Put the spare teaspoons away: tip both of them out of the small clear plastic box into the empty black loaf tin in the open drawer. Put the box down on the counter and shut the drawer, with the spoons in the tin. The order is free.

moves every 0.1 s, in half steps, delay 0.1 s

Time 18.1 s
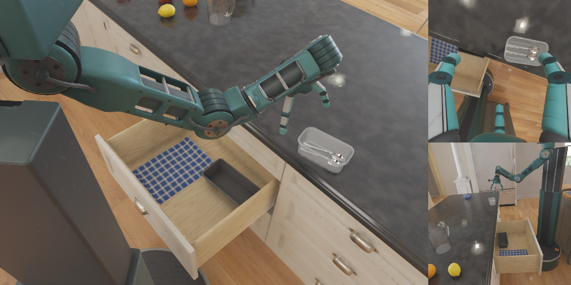C550 R555662417514599509552500414148t500416653i573542653m427542653e497631380

hold
R511508509499498494500t500505500i496498500m504498500
R530522523493492485500
R547534534488482475500i496498500m504498500
R559536539481472466500t500504501i494497502m506497502
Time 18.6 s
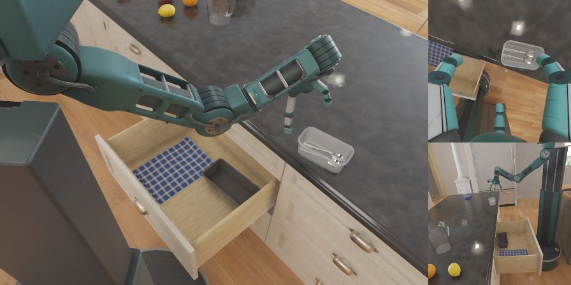C550 R559665420520598506554494416143t500420653i569540653m431540653e497630382

R557530535475464466500t500514503i481489504m519489504
R548518526470458469500t500501501i497498501m503498501
R539508517468452473500t500508501i488493501m512493501
R531500509468450475500t500493498i510506497m490506497
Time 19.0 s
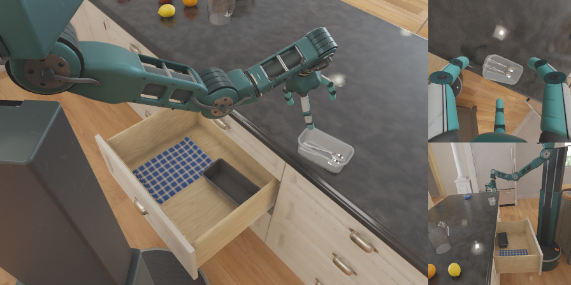C550 R570671426541591498570467437122t500427655i559534656m441534656e499625389

R526492504468450479500
R522490502465452483500t500493498
R520486500463452487500
R518484498463450489500
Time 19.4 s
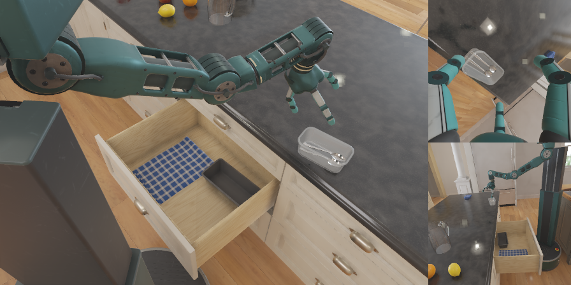C550 R576669426555583494580446474137t500422653i567538653m433538653e500619395

R516480497463450491500
R516478495462452493500
R514476495462452495500
R513474493460452497500
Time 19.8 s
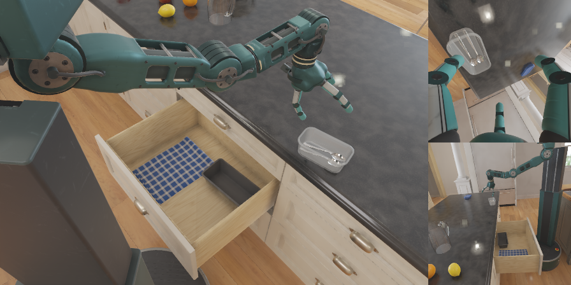C550 R580665426562578493578440519139t500422653i567539653m433539653e501614400

R510472495460452497500
R512470495460452499500
R510468495458454501500
R508466495458454503500
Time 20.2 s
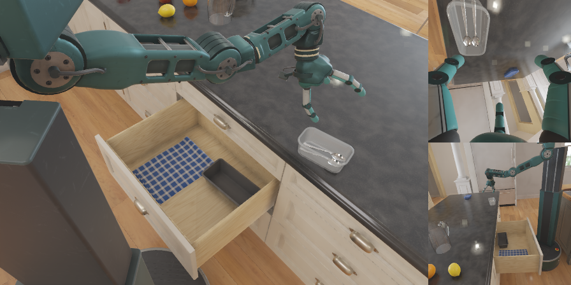C550 R583659424565576494563450559139t500422653i567539653m433539653e500611403

R504462496458456503500
R502458494455456504500
R498456496453458506500
R496454496453460508500
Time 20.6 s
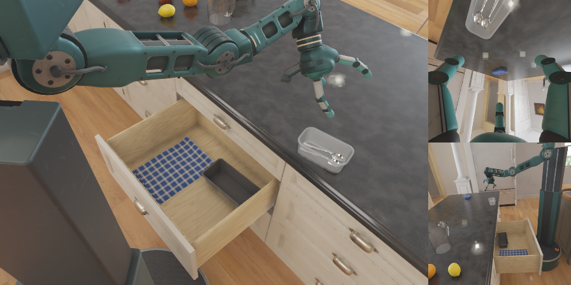C550 R584651423565575492540475588139t500422653i567539653m433539653e499610406

R494450496453462508500
R492448495451462510500
R488448497451464512500
R486446497449464512500
